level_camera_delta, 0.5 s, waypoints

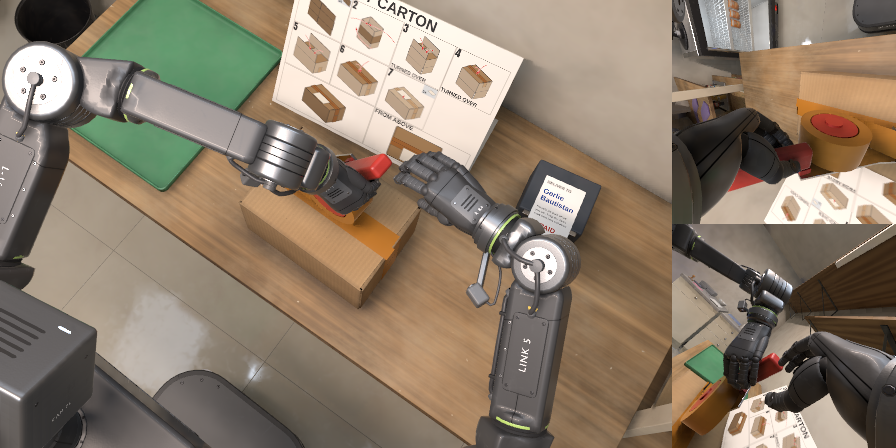R 104 814 364, -44 74 51, -60 -66 45, 38, tips 13 14 105, 18 65 105, 3 64 105, -10 65 102, -23 67 91. L 18 893 421, 22 69 69, -56 -49 67, 16, tips 14 -23 105, 19 -52 106, 3 -51 106, -10 -50 102, -23 -51 91. Base. Camera 1182, 0 93 36, 100 0 0

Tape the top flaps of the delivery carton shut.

R499500501500500500501t500500500i500501500m500500500r500500500l500500500 L512525488508500508485t498470487i499514495m500507497r501505498l501500500 B500500500
